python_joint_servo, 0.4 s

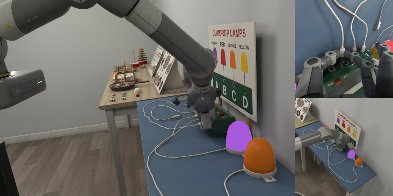R joints 12 68 28 75 -5 47 -116, 713 197 44, 0 51 -86, -13 86 50, 7, tips 0 -22 175, 30 95 176, 0 9 177, -30 94 176. Torso joints 892. Camera 640 -732 400, -13 96 -25, 99 10 -12
arm.servo_j([0.207, 1.185, 0.486, 1.301, -0.088, 0.824, -2.027])
arm.gripper.move(0.007)
arm.move_thumb(0.000, -0.022, 0.175)
arm.move_index(0.030, 0.095, 0.176)
arm.move_middle(0.000, 0.009, 0.177)
arm.move_ring(-0.030, 0.094, 0.176)
torso.move(0.892)

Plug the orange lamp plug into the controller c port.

arm.servo_j([0.189, 1.211, 0.479, 1.237, -0.101, 0.858, -2.029])
arm.gripper.move(0.000)
arm.move_thumb(0.000, 0.007, 0.161)
arm.move_middle(0.000, -0.032, 0.150)
